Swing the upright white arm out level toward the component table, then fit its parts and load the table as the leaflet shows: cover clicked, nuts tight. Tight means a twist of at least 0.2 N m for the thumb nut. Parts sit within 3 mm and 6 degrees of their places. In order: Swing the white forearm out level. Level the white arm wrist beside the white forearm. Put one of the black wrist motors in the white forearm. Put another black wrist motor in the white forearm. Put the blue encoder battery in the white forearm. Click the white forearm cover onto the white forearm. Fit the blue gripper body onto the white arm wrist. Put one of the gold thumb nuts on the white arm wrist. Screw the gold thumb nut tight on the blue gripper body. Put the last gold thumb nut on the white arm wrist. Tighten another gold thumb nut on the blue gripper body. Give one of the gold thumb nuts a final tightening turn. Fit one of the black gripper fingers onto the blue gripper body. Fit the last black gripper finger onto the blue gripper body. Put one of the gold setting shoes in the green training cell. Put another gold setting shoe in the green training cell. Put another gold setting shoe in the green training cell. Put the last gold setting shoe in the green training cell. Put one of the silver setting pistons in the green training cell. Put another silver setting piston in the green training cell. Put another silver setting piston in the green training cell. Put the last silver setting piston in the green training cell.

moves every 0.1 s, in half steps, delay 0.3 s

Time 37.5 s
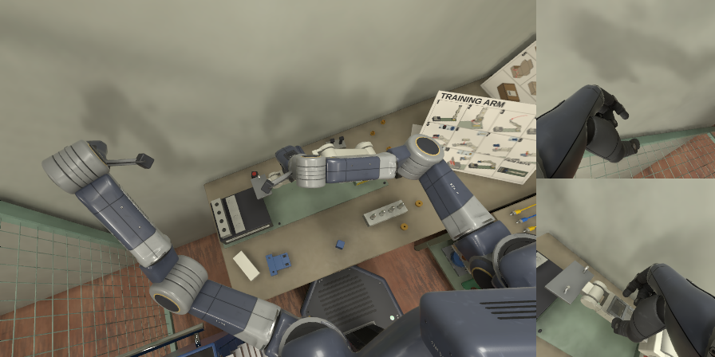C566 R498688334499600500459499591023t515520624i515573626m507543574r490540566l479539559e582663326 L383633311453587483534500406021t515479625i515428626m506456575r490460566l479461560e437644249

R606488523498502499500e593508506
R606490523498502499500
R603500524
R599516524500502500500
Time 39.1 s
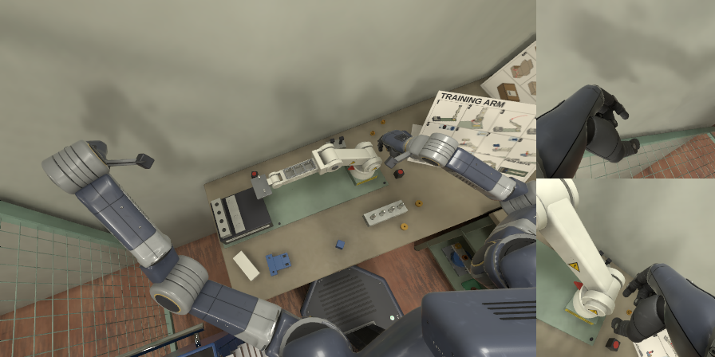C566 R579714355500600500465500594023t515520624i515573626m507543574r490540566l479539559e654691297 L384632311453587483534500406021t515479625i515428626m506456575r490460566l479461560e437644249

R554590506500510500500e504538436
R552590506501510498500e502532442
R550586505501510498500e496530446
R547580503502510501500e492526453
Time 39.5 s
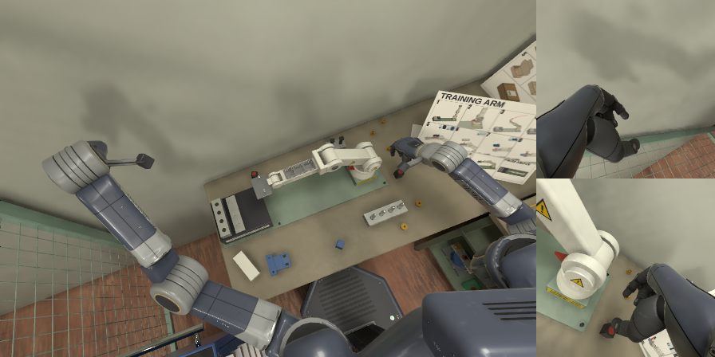C566 R593732357499600499471500596023t515520624i515573626m507543574r490540566l479539559e657700281 L384632311453587483534500406021t515479625i515428626m506456575r490460566l479461560e437644249

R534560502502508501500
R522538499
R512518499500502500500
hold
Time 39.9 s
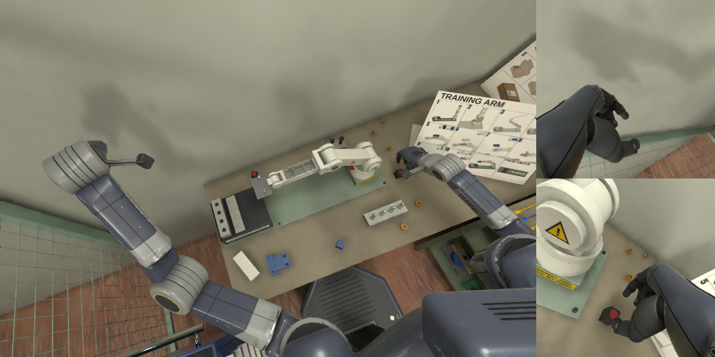C566 R602749358500600500477500597023t515520624i515573626m507543574r490540566l479539559e656706270 L384633311453587483534500406021t515479625i515428626m506456575r490460566l479461560e437644249

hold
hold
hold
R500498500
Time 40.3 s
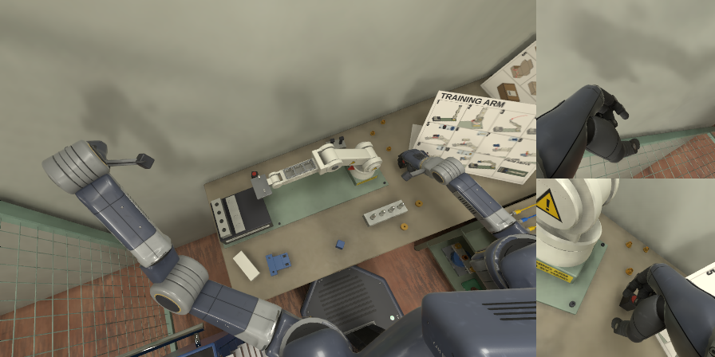C566 R604751358500600500478500598023t515520624i515573626m507543574r490540566l479539559e656707269 L384632311453587483534500406021t515479625i515428626m506456575r490460566l479461560e437644249

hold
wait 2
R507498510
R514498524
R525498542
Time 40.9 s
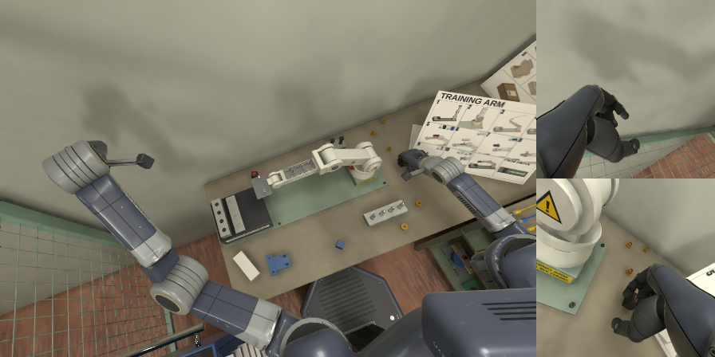C566 R604751358500600500478500598023t515520624i515573626m507543574r490540566l479539559e656707269 L384632311453587483534500406021t515479625i515428626m506456575r490460566l479461560e437644249

R533500554
R529500548
R521498531
R511496514
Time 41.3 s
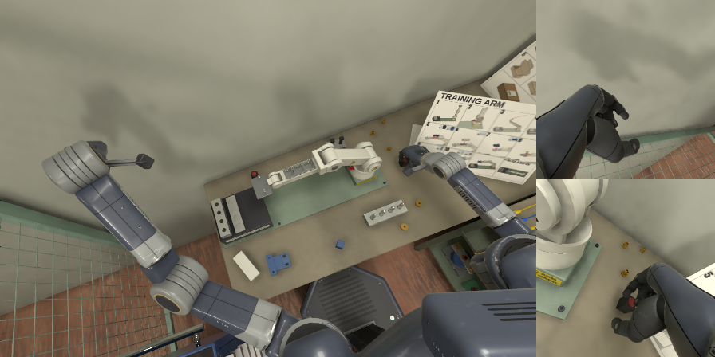C566 R608751365500600500478500598023t515520624i515573626m507543574r490540566l479539559e657704275 L384632311453587483534500406021t515479625i515428626m506456575r490460566l479461560e437644249

R504498502
R501500498
hold
hold
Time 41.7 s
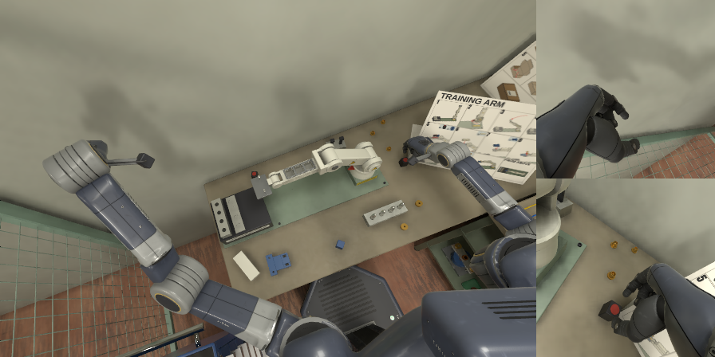C566 R611751372500600500478500598023t515520624i515573626m507543574r490540566l479539559e657702278 L384632311453587483534500406021t515479625i515428626m506456575r490460566l479461560e437644249

hold
hold
hold
R501500498
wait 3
R502508496
R502516496500502500500
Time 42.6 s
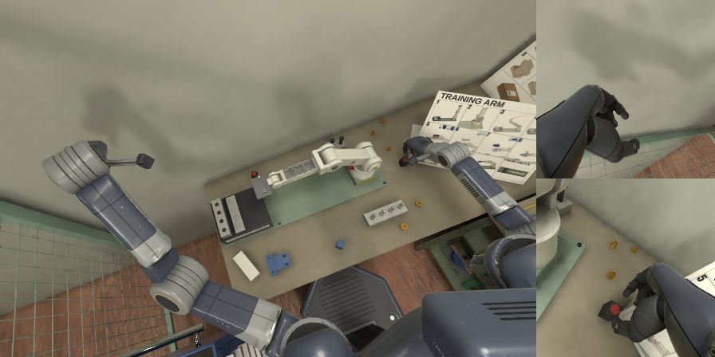C566 R611751372500600500478500598023t515520624i515573626m507543574r490540566l479539559e657702278 L384632311453587483534500406021t515479625i515428626m506456575r490460566l479461560e437644249

R502524496500504500500e494506499
R501528498e494506499
R501524498e494508499
R501518498e496506500
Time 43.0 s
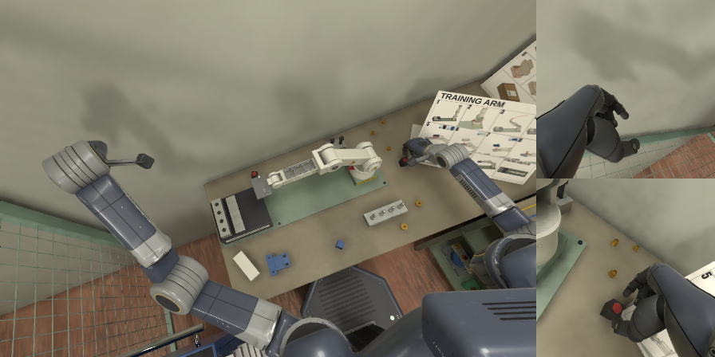C566 R611755371500600500480500598023t515520624i515573626m507543574r490540566l479539559e656703277 L384632311453587483534500406021t515479625i515428626m506456575r490460566l479461560e437644249

R501508498
hold
hold
Rt500505500i500494500
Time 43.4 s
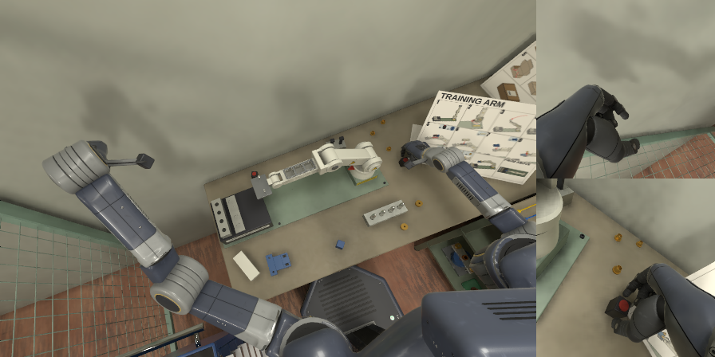C566 R611759371500600500480500598023t515520624i515573626m507543574r490540566l479539559e655705277 L384632311453587483534500406021t515479625i515428626m506456575r490460566l479461560e437644249

hold
Rt500505500i500494500
Rt500504500i500494500
Rt500504500i500494500
Rt500504500i500493500
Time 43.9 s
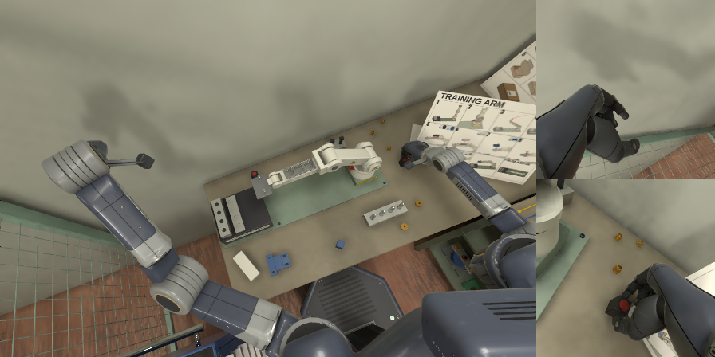C566 R611759371500600500480500598016t515525624i515568626m507543574r490540566l479539559e655705277 L384632311453587483534500406021t515479625i515428626m506456575r490460566l479461560e437644249

Ri501495498
Rt501510497i502489496m500500498r500500498l500500498
Rt502517495i503484494m500500497r500500497
Rt502518495i503484495m500500497r500500497l501500497
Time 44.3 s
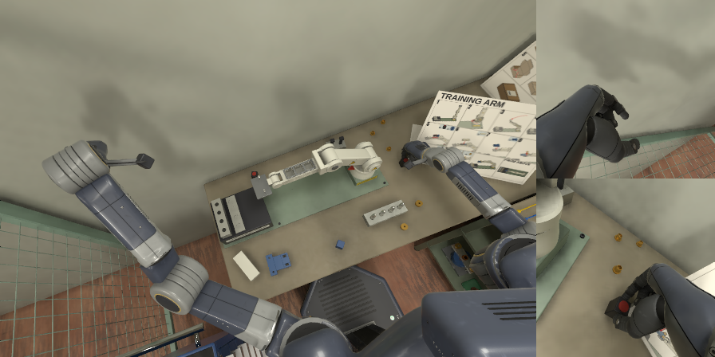C566 R611759371500600500480500598012t515527625i515564626m507543574r490540566l479539559e655705277 L384632311453587483534500406021t515479625i515428626m506456575r490460566l479461560e437644249

Ri503483495m500500497r500500497
Rm500500497r500500497l501501498
Rm500500497r500500497l500500498
Rt502517495i501483494m500500497r500500497l500500498
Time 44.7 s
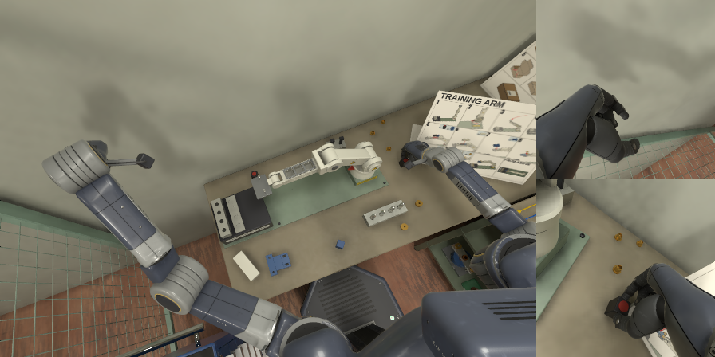C566 R611759371500600500480500598011t515528624i517563626m507544570r490540562l479539556e655705277 L384632311453587483534500406021t515479625i515428626m506456575r490460566l479461560e437644249

hold
R499494497m500500497r500501498l500501498
R496482498
R488462497
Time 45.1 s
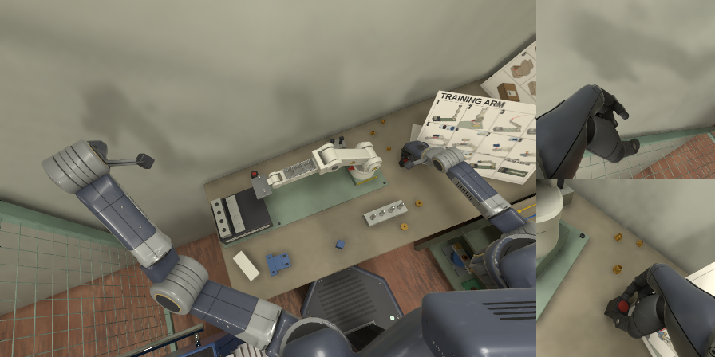C566 R611759371500600500480500598011t515528624i515563626m507544567r491540559l479539554e655705277 L384632311453587483534500406021t515479625i515428626m506456575r490460566l479461560e437644249

R473438492m500501498r499501499l500501499
R459420489500498500500
R449408486500496500500e507472538
R445406487r500501499l500501499e505466548
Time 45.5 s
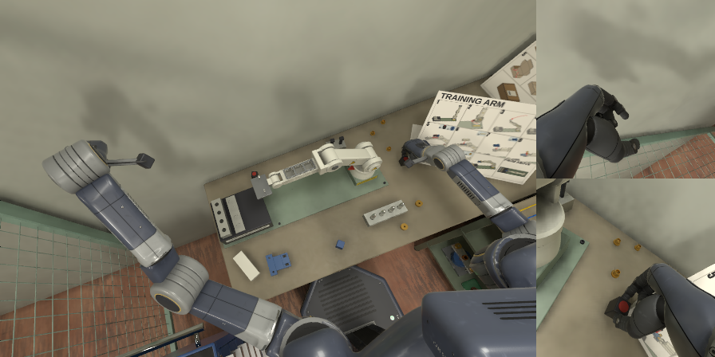C566 R608751371500600500480500598011t515528624i515563626m507544564r490541557l479541552e656703278 L384632311453587483534500406021t515479625i515428626m506456575r490460566l479461560e437644249

R443404486500498500500e498464554
R443404486500496500500e494462558
R443406486e490458563
R440408482500496500500e482454564
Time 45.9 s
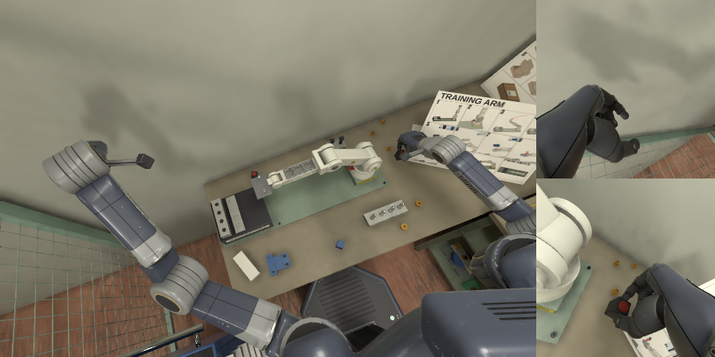C566 R598734368500600500478500598011t515528624i515563626m507545563r490542556l478542551e657699284 L384632311453587483534500406021t515479625i515428626m506456575r490460566l479461560e437644249

R436412481500496500500e475452566
R432420476500496500500e466454568
R424426473498496499500e458454571
R419428471500496500500e447450571
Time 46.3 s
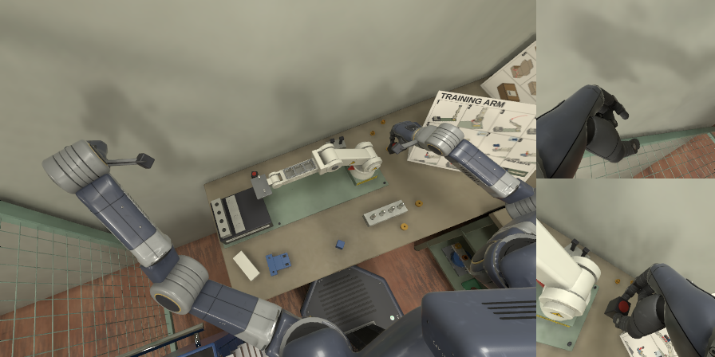C566 R585713365500600501475499597011t515528624i515563626m507545563r490542556l478542551e655690297 L384632311453587483534500406021t515479625i515428626m506456575r490460566l479461560e437644249

R417430470500496500500e440450566
R415436469500496500500e431450561
R412440472500496500500e422450557
R408444475e414450552
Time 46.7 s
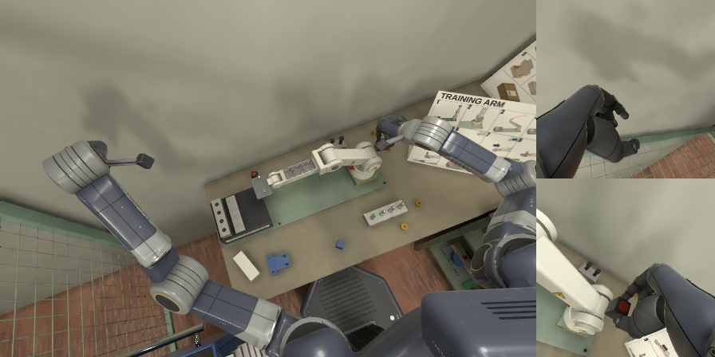C566 R566696359501600500472500596011t515528624i515563626m507545563r490542556l478542551e643677315 L384632311453587483534500406021t515479625i515428626m506456575r490460566l479461560e437644249

R407448478499498502500e409454543
R404454479499498502500e408458534
R405458478499498502500e408460525
R407472474501496503500e406468515
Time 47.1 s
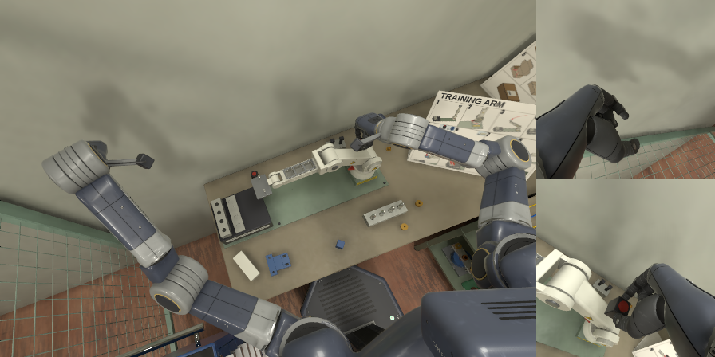C566 R548685354501600500470500596011t515528624i515563626m507545563r490542556l478542551e630668324 L384633311453587483534500406021t515479625i515428626m506456575r490460566l479461560e437644249

R406494471e414482508
R404514469502498501500e414494501
R403526466500496500500e410498495
R413536468e425506491
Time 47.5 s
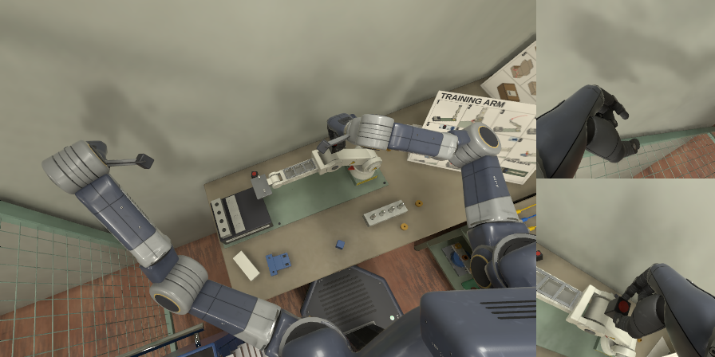C566 R527678349499600500468500595011t515528624i515563626m507545563r490542556l478542551e609660330 L383633311453587483534500406021t515479625i515428626m506456575r490460566l479461560e437644249

R431538474
R456536481502498501500
R481528489
R495516496
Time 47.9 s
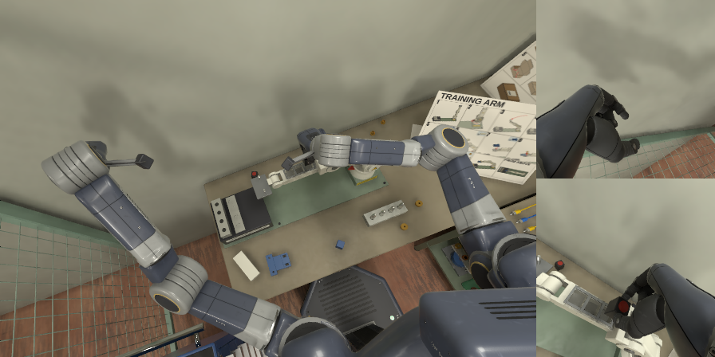C566 R506684342500600500467500594011t515528624i515563626m507545563r490542556l478542551e591659329 L383632311453587483534500406021t515479625i515428626m506456575r490460566l479461560e437644249

hold
hold
hold
hold
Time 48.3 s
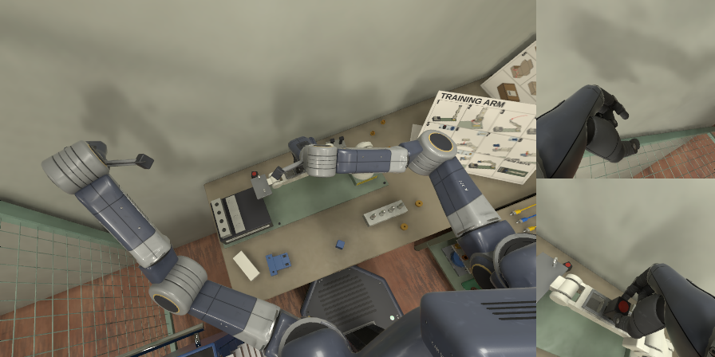C566 R502690340500600500466500594011t515528624i515563626m507545563r490542556l478542551e585662327 L383633311453587483534500406021t515479625i515428626m506456575r490460566l479461560e437644249

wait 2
R505496498
hold
R504496500
hold
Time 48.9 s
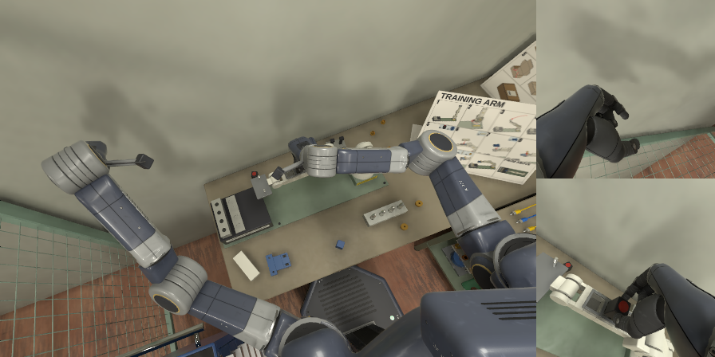C566 R502690340500600500466500594011t515528624i515563626m507545563r490542556l478542551e586662327 L383633311453587483534500406021t515479625i515428626m506456575r490460566l479461560e437644249

hold
R503500499499500502500
R504504500
R506506501499500502500
R504508500
